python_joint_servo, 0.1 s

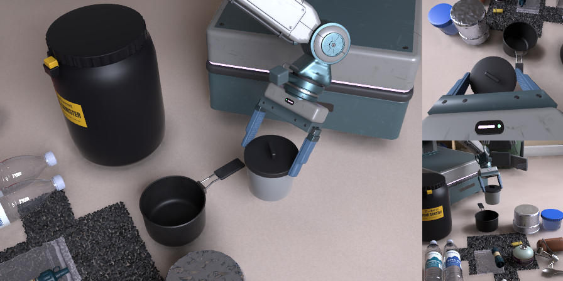R joints 41 101 37 118 16 -79 138, 467 -20 151, 55 -28 -79, -45 -89 0, 100. Torso joints 112. Camera 1109 100 833, -67 -24 -70, -30 95 -5
arm.servo_j([0.719, 1.771, 0.640, 2.061, 0.271, -1.376, 2.407])
arm.gripper.move(0.100)
torso.move(0.112)

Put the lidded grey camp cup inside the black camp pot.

arm.servo_j([0.787, 1.667, 0.649, 2.086, 0.298, -1.286, 2.367])
arm.gripper.move(0.090)
